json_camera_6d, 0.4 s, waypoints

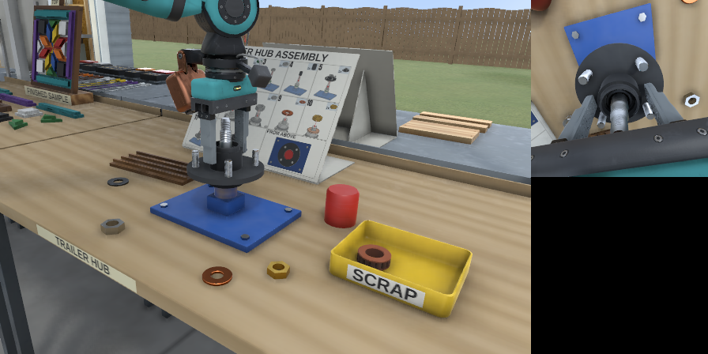R -67 -45 683, -3 93 36, -58 27 -77, 69. Base. Camera 325, 3 -93 -36
{"arm": {"position": [-0.067, -0.045, 0.683], "rotation": [0.816, 0.230, -0.531, -0.578, 0.274, -0.769], "gripper": 0.069}, "base": [0.000, 0.000, 0.000]}

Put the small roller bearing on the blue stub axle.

{"arm": {"position": [-0.065, -0.120, 0.659], "rotation": [0.816, 0.229, -0.531, -0.577, 0.274, -0.769], "gripper": 0.069}, "base": [0.000, 0.000, 0.000]}
